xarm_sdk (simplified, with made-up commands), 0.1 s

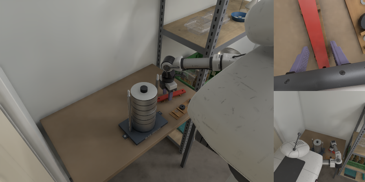R 645 -230 27, -2 -6 -100, -97 25 1, 50. Base. Camera 116 394 809, 58 -44 -68, -62 -79 -2
arm.set_servo_cartesian([644.9, -229.9, 27.2, 179.4, -3.6, -104.3])
arm.set_gripper_position(388)
base.move(0.0, 0.0, 0.0)

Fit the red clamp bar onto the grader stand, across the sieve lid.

arm.set_servo_cartesian([645.1, -229.9, 22.1, 179.5, -3.6, -104.3])
base.move(-0.1, 0.0, 0.0)
